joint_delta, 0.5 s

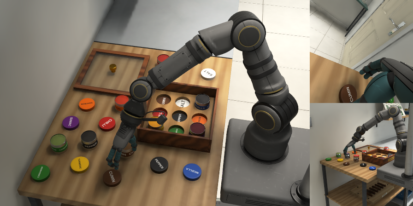R joints 32 24 48 110 21 31 -67, 467 167 929, -1 0 -100, 47 88 0, 70, tips 13 -2 105, 18 81 106, 3 80 105. Torso joints 517. Base. Camera 233 846 1887, 14 -68 -72, -98 -20 -1

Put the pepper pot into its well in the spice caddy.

R450611397346435517549467t501522500i499485501m500492500 B500500500
